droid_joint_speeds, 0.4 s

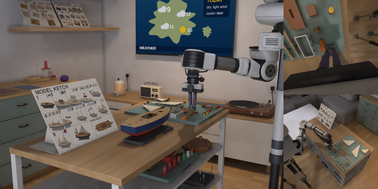R joints -55 99 95 127 86 80 16, 621 -54 105, 1 0 -100, -100 -4 -1, 12. Torso joints 632. Base. Camera -153 1639 521, 54 -82 -19, -84 -55 0

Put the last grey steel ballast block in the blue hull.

[-0.49, 0.07, -0.15, -0.16, -0.17, 0.10, 0.66, 1.00, -0.002, 0.000, 0.000, 0.000]
